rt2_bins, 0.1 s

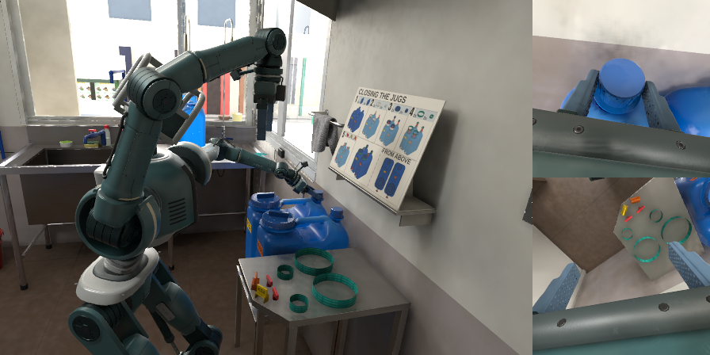R 352 -24 1316, 0 0 -100, 0 100 0, 110. L 520 642 908, 81 21 -55, 24 -97 -1, 55. Base. Camera 467 -880 1482, -12 94 -32, 99 14 6

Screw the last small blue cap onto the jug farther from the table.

0 128 128 128 128 128 128 0 126 127 128 128 129 138 128 128 128 128
